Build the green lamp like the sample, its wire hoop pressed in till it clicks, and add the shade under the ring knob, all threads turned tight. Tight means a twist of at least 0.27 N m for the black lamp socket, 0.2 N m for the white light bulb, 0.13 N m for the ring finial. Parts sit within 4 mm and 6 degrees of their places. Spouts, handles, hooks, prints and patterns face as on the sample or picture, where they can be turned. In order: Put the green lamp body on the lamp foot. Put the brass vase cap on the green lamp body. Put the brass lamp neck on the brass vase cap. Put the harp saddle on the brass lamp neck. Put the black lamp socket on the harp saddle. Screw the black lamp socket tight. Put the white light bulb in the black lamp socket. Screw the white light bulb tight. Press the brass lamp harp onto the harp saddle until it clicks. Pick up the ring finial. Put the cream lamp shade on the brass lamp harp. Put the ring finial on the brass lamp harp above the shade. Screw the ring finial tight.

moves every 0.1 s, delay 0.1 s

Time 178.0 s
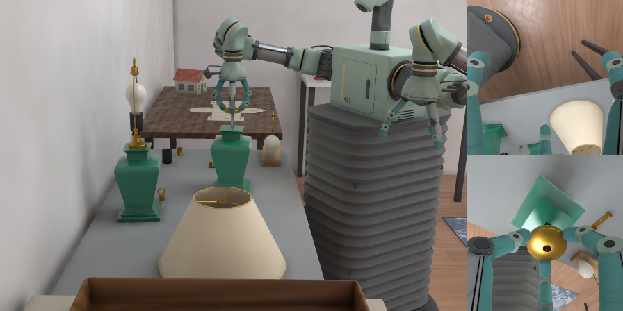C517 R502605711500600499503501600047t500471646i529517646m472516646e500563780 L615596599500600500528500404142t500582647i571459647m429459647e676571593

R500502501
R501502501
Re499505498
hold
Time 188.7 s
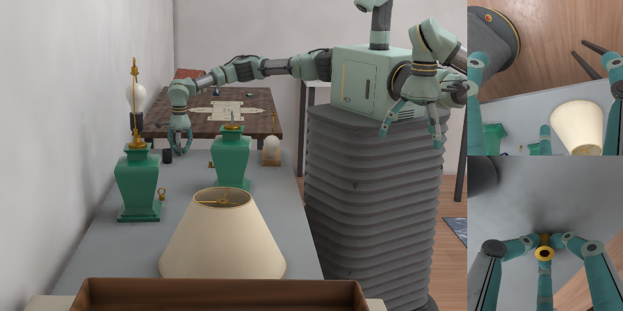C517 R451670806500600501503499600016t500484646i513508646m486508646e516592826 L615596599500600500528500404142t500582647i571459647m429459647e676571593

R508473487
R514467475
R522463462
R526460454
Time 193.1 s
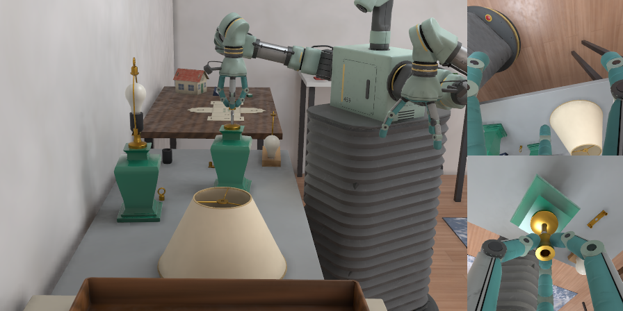C517 R502602711499600501503499600016t500484646i514508647m487508646e500561779 L615596599500600500528500404142t500582647i571459647m429459647e676571593

R500506502
R500506502i481489488m518490489
R501506502
R501506501
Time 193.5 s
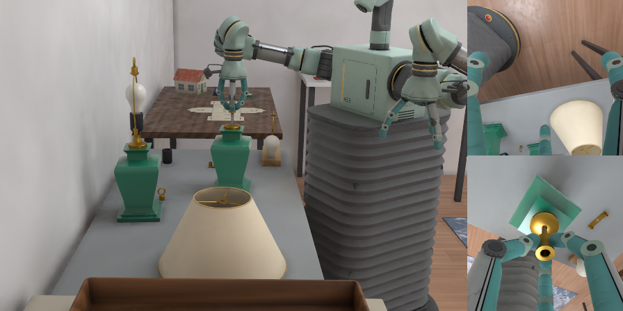C517 R502604711499600501503499600016t500484646i514508647m486508646e500563779 L615596599500600500528500404142t500582647i571459647m429459647e676571593

R501506501
R500506501
R500506502
R500505502
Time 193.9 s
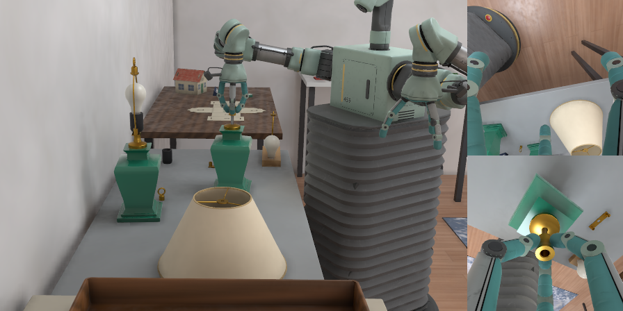C517 R502607711499600501503499600016t500484646i514508646m486508646e500564779 L615596599500600500528500404142t500582647i571459647m429459647e676571593

R501505502
R501505501
R501506501
R500506501
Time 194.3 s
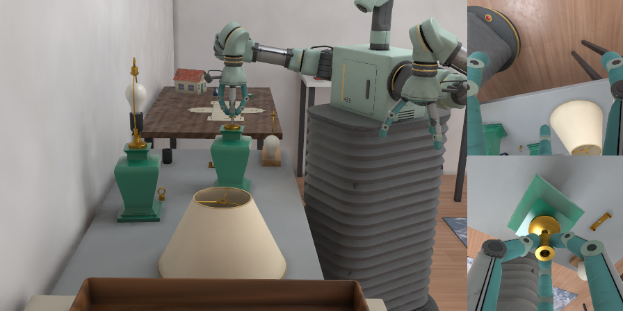C517 R502609712499600501503499600016t500484646i513508646m486508646e500566780 L615596599500600500528500404142t500582647i571459647m429459647e676571593

R500506502
R500506502e499508499
R501506502e499508499
R501506501e499508499
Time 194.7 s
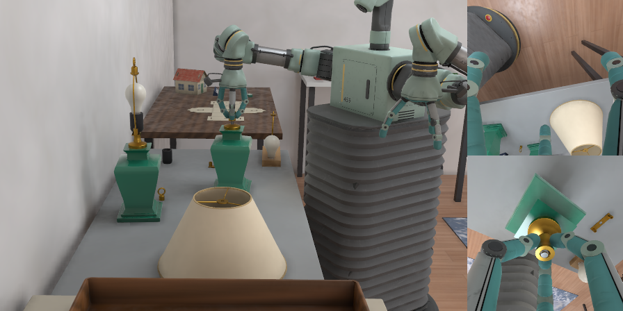C517 R502611711499600501503499600016t500484646i513508646m486508646e499567780 L615596599500600500528500404142t500582647i571459647m429459647e676571593

R501505501e499506499
R500504501
R500503501
R500502502
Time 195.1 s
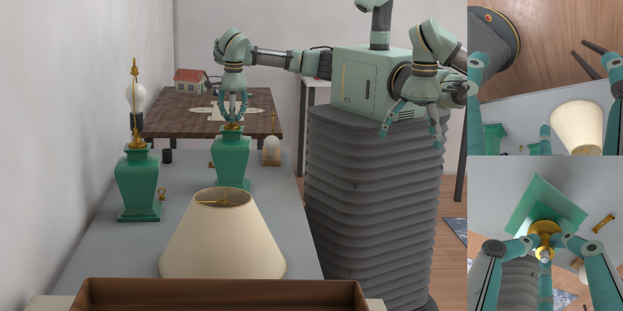C517 R502613711499600501503499600016t500484646i513508646m486508646e499570780 L615596599500600500528500404142t500582647i571459647m429459647e676571593

R501502502
R501502502
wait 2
R500499501
hold
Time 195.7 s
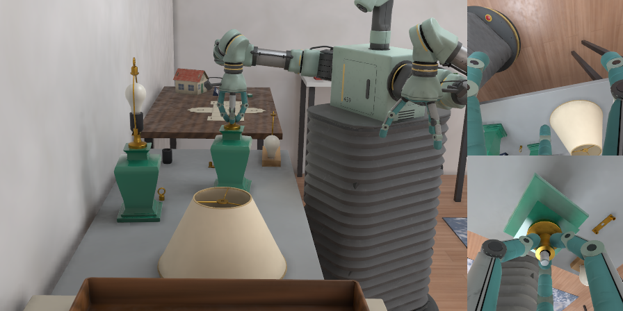C517 R502614711499600501503499600016t500484646i513508646m486508646e499570780 L615596599500600500528500404142t500582647i571459647m429459647e676571593

hold
R501499502
R501499502
hold
Rt500507497i491494495m510495495
Rt500501500i499500500m501500500
Rt500499500i501501500m499501500
Rt500497500i502501500m498501500
Rt500496499i503501499m497502499
Rt500494500i506503500m494503500
Rm495503500
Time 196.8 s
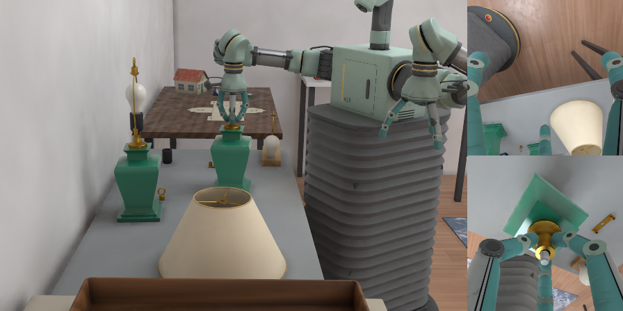C517 R502614712499600501503499600022t500481646i516509647m484509646e499570780 L615596599500600500528500404142t500582647i571459647m429459647e676571593

hold
hold
hold
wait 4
R501492501
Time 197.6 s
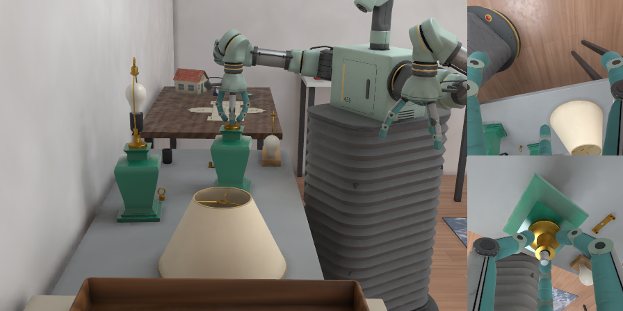C517 R502614712499600501503499600033t500476647i521512647m479512646e499570780 L615596599500600500528500404142t500582647i571459647m429459647e676571593

R501484501
R500470501
R500460505500501501500t500502500i498499500m502499500
R500458520500507501500t500504499i494497498m505497499
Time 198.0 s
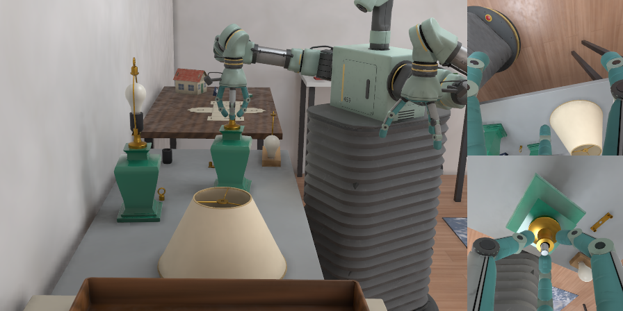C517 R502608712499600501503499600033t500476647i521512647m479512646e499567779 L615596599500600500528500404142t500582647i571459647m429459647e676571593

R500466537500513500500t500502500i498499500m502499500
R499492548499517500500t500505499i494496498m506497498
R498519550499517499500t500499501i501501501m499501501
R499541546500516499500
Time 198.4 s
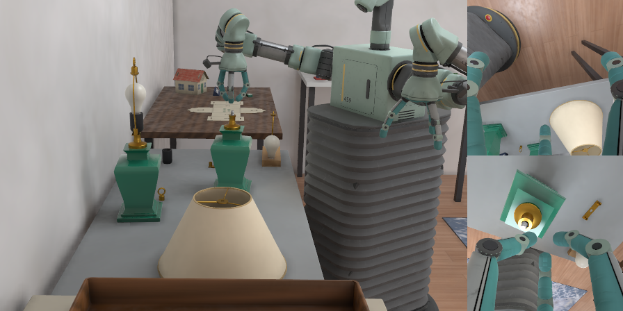C517 R502600722498600501516500599023t500480646i517509646m483510645e502560787 L615596599500600500528500404142t500582647i571459647m429459647e676571593

R499550542500515499500
R499553539500514500500t500499500
R499554539500514500500e511541541
R499555540500514500500
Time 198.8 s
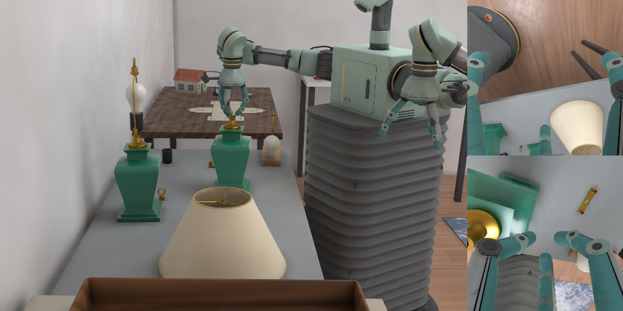C517 R501616736499600501533500594028t500478647i518511647m481511647e504572802 L615596599500600500528500404142t500582647i571459647m429459647e676571593

R500555540500514500500
R500555540500514500500
R500554539500514500500
R500554539499514500500
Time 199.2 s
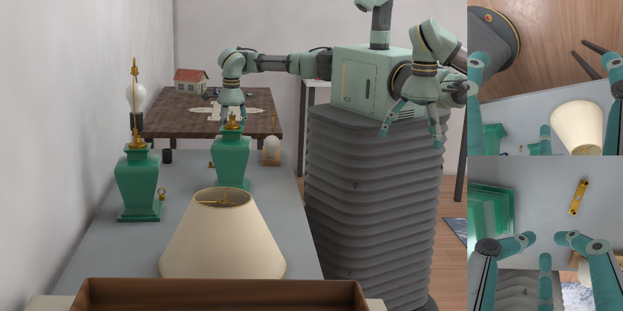C517 R501635749499600501548500588028t500478647i519511647m481511647e509584816 L615596599500600500528500404142t500582647i571459647m429459647e676571593

R499553539499514500500
R499549536499513500500
R499542532500511500500
R500532524500509500500
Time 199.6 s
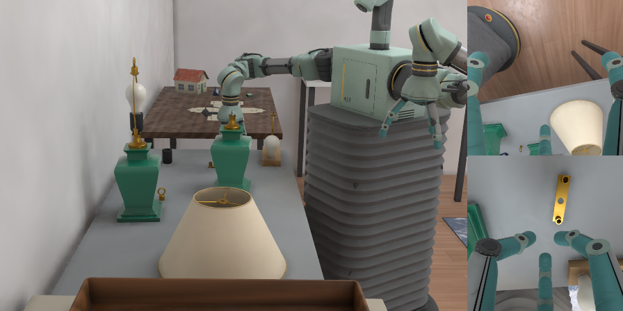C517 R500652761500600500561500579028t500478647i519511647m481511647e518591828 L615596599500600500528500404142t500582647i571459647m429459647e676571593

R500522517
R501512509500503501500
hold
R501500501
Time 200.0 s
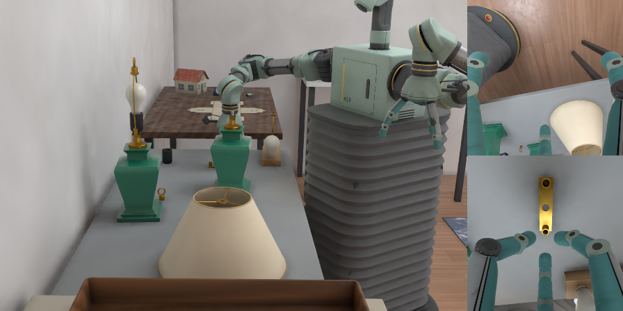C517 R500660766500600500566500575028t500478647i519511647m481511647e522592833 L615596599500600500528500404142t500582647i571459647m429459647e676571593

hold
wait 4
R500499499
hold
hold
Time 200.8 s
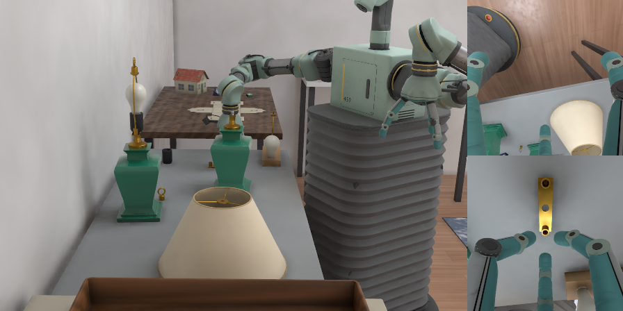C517 R500660766499600500566500575028t500478647i519511647m481511647e522593833 L615596599500600500528500404142t500582647i571459647m429459647e676571593

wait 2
R501505502500501499500t500501500i500499500m501499500
R501512502
R501521503
R501524502
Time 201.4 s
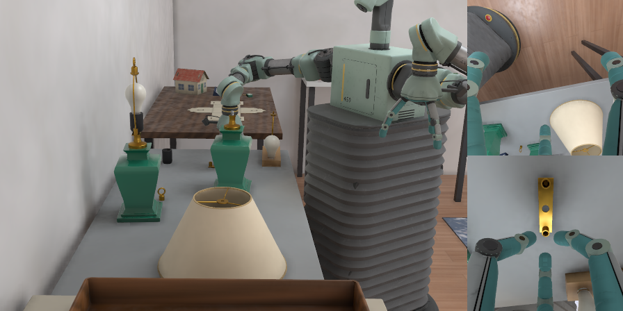C517 R500661766500600500566500575027t500479647i519510647m482511647e522593832 L615596599500600500528500404142t500582647i571459647m429459647e676571593

R501523501
R501517501499500500500
R501510501
R501504501
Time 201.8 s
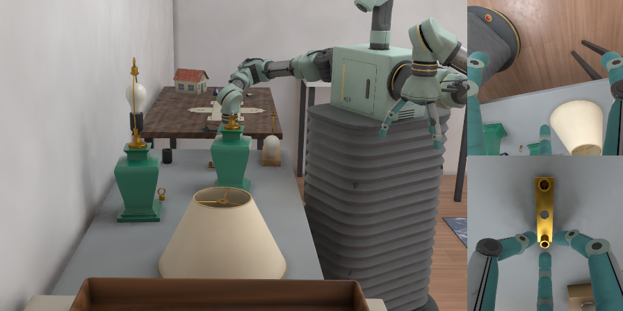C517 R500669767500600500567500575026t500479647i519510647m482510647e522596832 L615596599500600500528500404142t500582647i571459647m429459647e676571593

hold
Rt500504500i496498500m504498500
Rt500505500i495498500m505497500
Rt500505500i495498500m505497500
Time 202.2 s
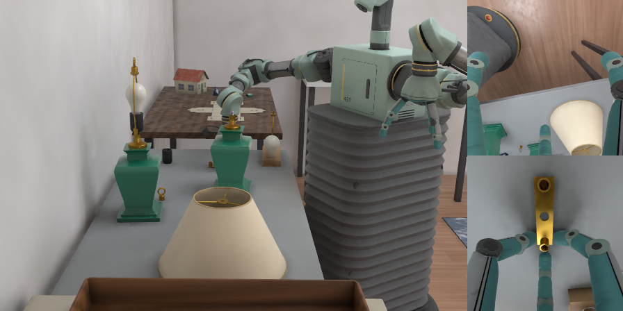C517 R500670767500600500567500575025t500480647i518510647m483510647e523597832 L615596599500600500528500404142t500582647i571459647m429459647e676571593

Rt500505500i495497500m505497500
Rt500505500i495497500m505497500
Rt500505500i495497500m505497500
Rt500505500i495497500m505497500
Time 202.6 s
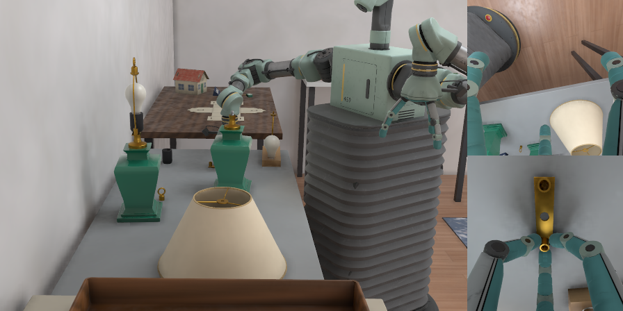C517 R500670767500600500567500575011t500486647i512507647m489507647e523597832 L615596599500600500528500404142t500582647i571459647m429459647e676571593

Rt500503499i496498498m504497498
Rt500506496i491495494m509494494
Rt500510493i486492490m514492490
Rt500511493m515492490
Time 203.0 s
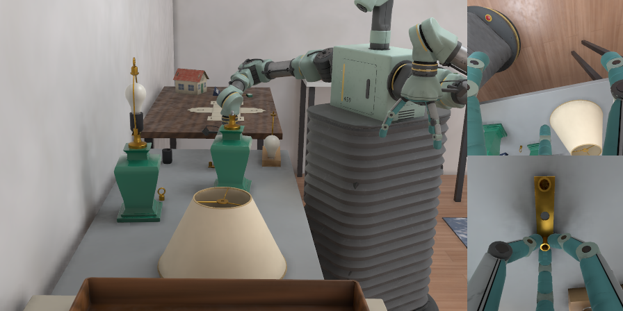C517 R500670767500600500566500575008t500488647i510506647m490506648e523596832 L615596599500600500528500404142t500582647i571459647m429459647e676571593

Rt500511494m514493491
Rt500511495i487492492m513493492
hold
hold
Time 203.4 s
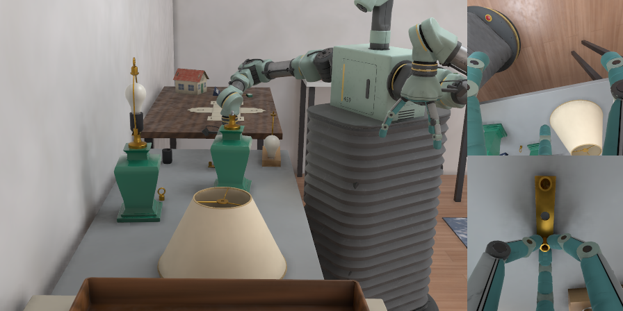C517 R500670767500600500567500575007t500488646i510506646m491505646e523597832 L615596599500600500528500404142t500582647i571459647m429459647e676571593

R501492500
R501483498500501500500
R501468492500505500500
R501457484500510500500
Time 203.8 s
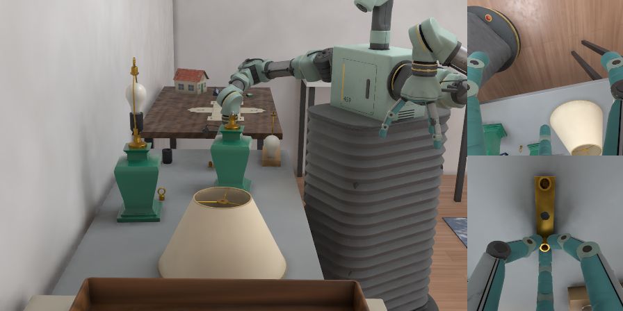C517 R500669767500600500567500575007t500488646i510506646m491505646e523596832 L615596599500600500528500404142t500582647i571459647m429459647e676571593

R501448474500516500500
R502443467500520500500
R502441462500523500500
R502440461500524500500
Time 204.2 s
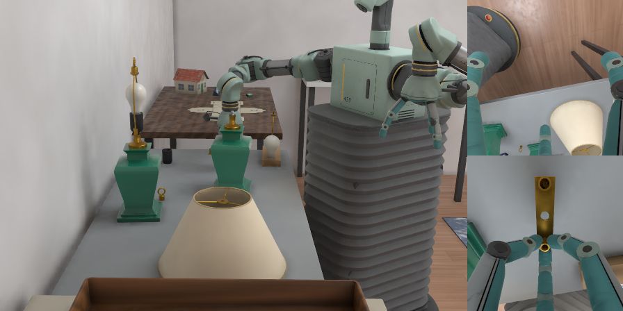C517 R500654759500600499577500564007t500488646i510506646m491505646e518593828 L615596599500600500528500404142t500582647i571459647m429459647e676571593

R502440460500525500500
R503439460500525500500
R503439460500525500500
R503439460500524499500m512492492
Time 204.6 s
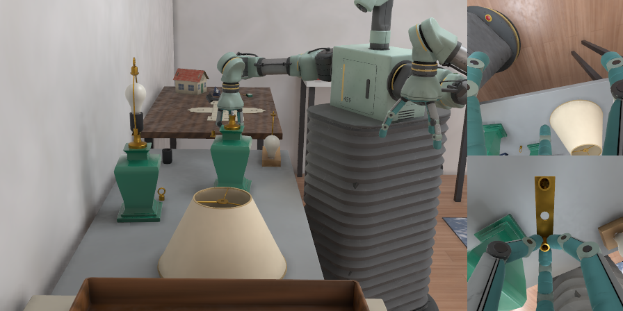C517 R501634746500600499592500540007t500488646i510506646m491505646e509588815 L615596599500600500528500404142t500582647i571459647m429459647e676571593

R502440460500524499500
R502440460500524500500e485459454
R502440460500524500500e489454455
R503441460500525500500e493452454
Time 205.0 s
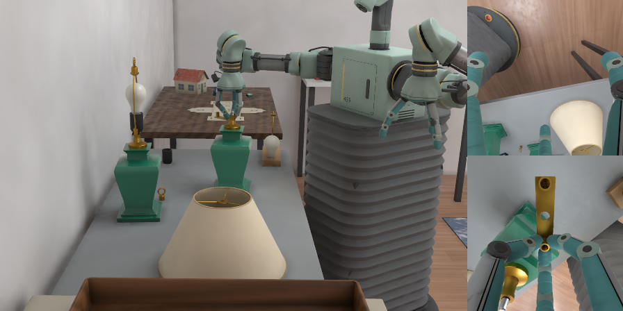C517 R501614733500600499599500513007t500488646i510505646m491505646e502578799 L615596599500600500528500404142t500582647i571459647m429459647e676571593

R503446456500528500500e496456451
R503457451500531500500e498463447
R502480450500531501500e498481448
R502500452499529501500e498498452
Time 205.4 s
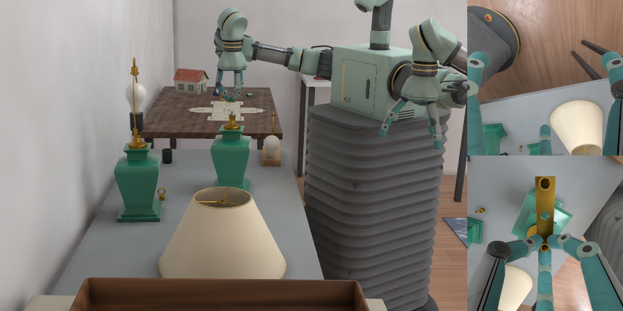C517 R502597718500600500598500482007t500488646i510505646m491505646e500563784 L615596599500600500528500404142t500582647i571459647m429459647e676571593

R502513463499523501500
R501514474499517500500
R501508487499510500500
hold
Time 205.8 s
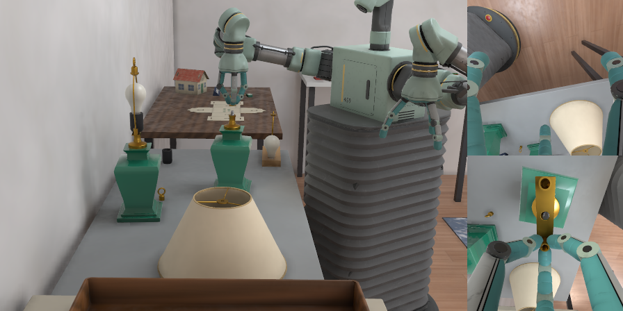C517 R502598704500600500589500455007t500488646i510505646m491505646e500563770 L615596599500600500528500404142t500582647i571459647m429459647e676572593

Rt500511494i488491492
hold
hold
R500499501
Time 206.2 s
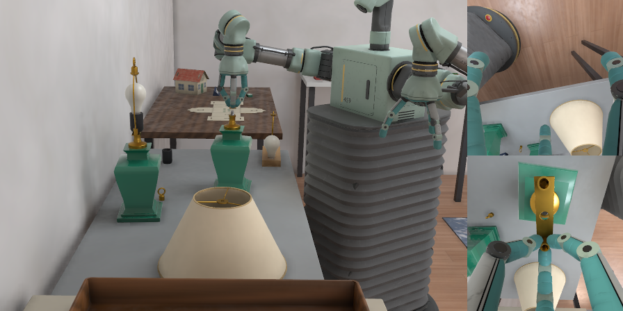C517 R502599702499600499587500451007t500488646i510505646m491505646e500564769 L615596599500600500528500404142t500582647i571459647m429459647e676572593

hold
R500499501501500500500
R500501501502500500500
R500502501503500500500
R500503500504500500500
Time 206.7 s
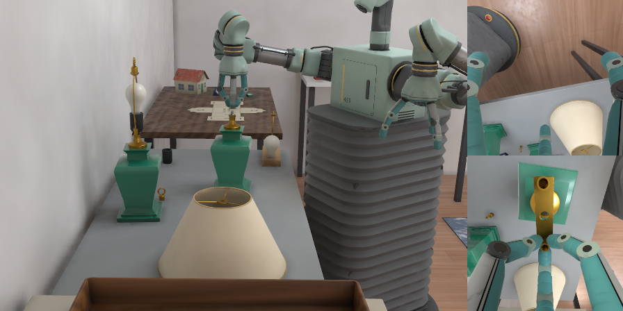C517 R502599702499600500587500451007t500488646i510505646m491505646e500564768 L615596599500600500528500404142t500582647i571459647m429459647e676572593

R501503500
R501504500502500500500
R501505501
R500506502
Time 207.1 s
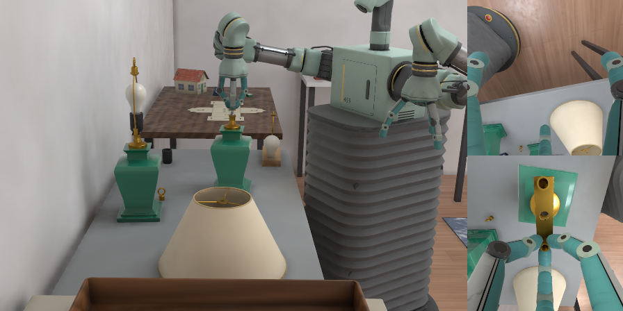C517 R502601702500600504587502451007t500488646i510505646m491505646e500563767 L615596599500600500528500404142t500582647i571459647m429459647e676572593

R500506502
R500507502
R501507502
R501506502
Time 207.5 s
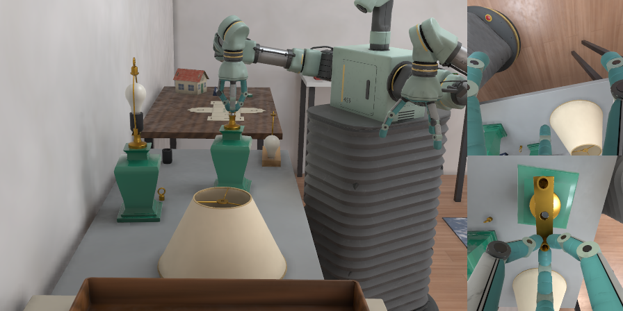C517 R502603702500600504587502451007t500488646i510505646m491505646e500565767 L615596599500600500528500404142t500582647i571459647m429459647e676572593

R500505501
R500504501
R500503501
R501503501
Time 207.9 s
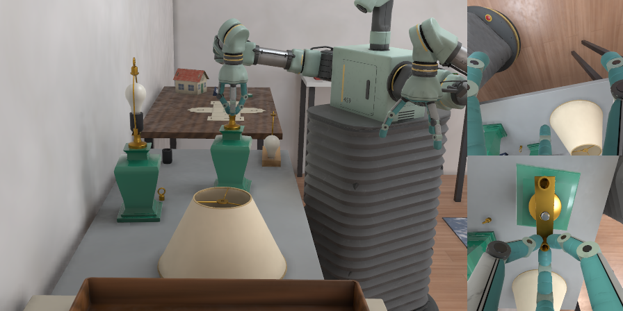C517 R502605702500600504587502451007t500488646i510505646m491505646e499567767 L615596599500600500528500404142t500582647i571459647m429459647e676572593

R501502502m511493493
R501502502
R500501502
hold
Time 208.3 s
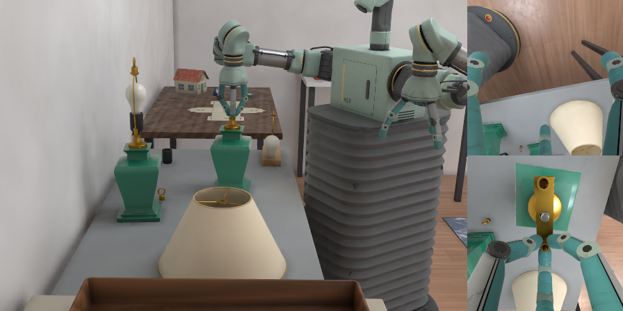C517 R502607702500600504587502451007t500488646i510505646m491505646e499568767 L615596599500600500528500404142t500582647i571459647m429459647e676572593

hold
hold
Rt500510495i489493494m510494495
Rt500508496i491494495m507495496
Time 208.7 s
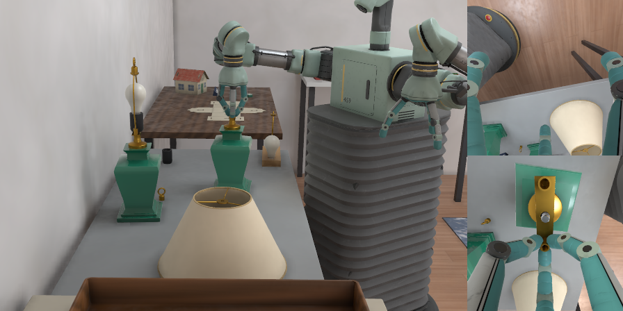C517 R502607702500600504587502451007t500488646i510505646m491505646e499568767 L615596599500600500528500404142t500582647i571459647m429459647e676572593

R501499502
Rm508494495
hold
R500499502
hold
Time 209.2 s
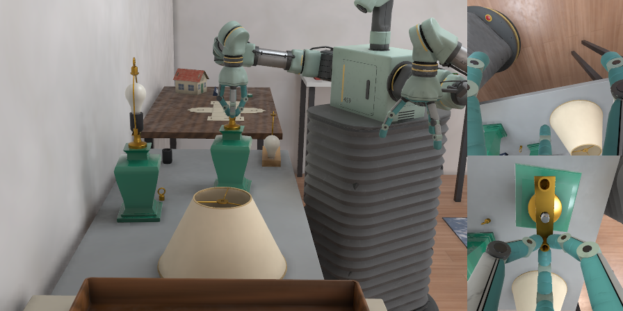C517 R502607702500600504587502451007t500488646i510505647m490505647e499568767 L615596599500600500528500404142t500582647i571459647m429459647e676572593

hold
Rt500504498i496496498m504497498
Rt500499500i500499500m501500500
Rt500498500i501501500m499501500
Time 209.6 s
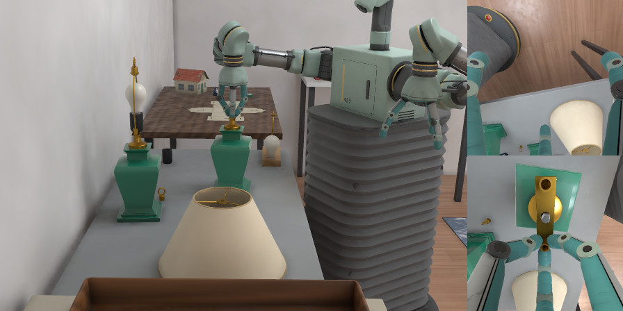C517 R502607702500600504587502451008t500488646i510506647m490505647e499568767 L615596599500600500528500404142t500582647i571459647m429459647e676572593

Rt500497500i502501500m498501500
Rt500497500i503502500m497502500
Rt500495500i506503500m494504500
hold
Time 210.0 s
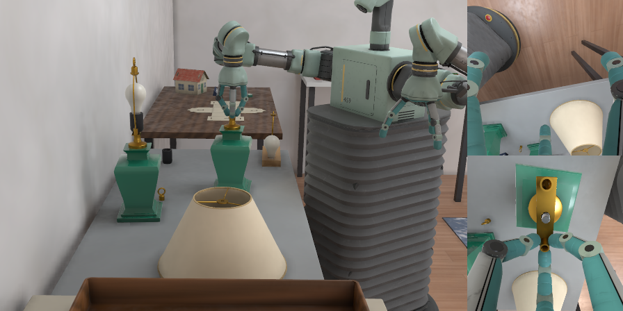C517 R502607702500600504587502451014t500484647i513507647m487507647e499568767 L615596599500600500528500404142t500582647i571459647m429459647e676572593

hold
hold
hold
Rm500500499
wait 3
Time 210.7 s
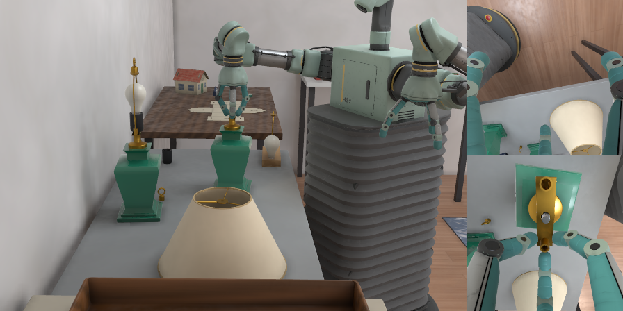C517 R502607702500600504587502451023t500481646i517510647m483509646e499568767 L615596599500600500528500404142t500582647i571459647m429459647e676572593

R501492502
R500484503500499500500t500496500i504502499m496502500
R495475510500495500500t500487500i511507499m489507500
R487471519500488500500t500484500i513508500m487508500
R477475533500479499500
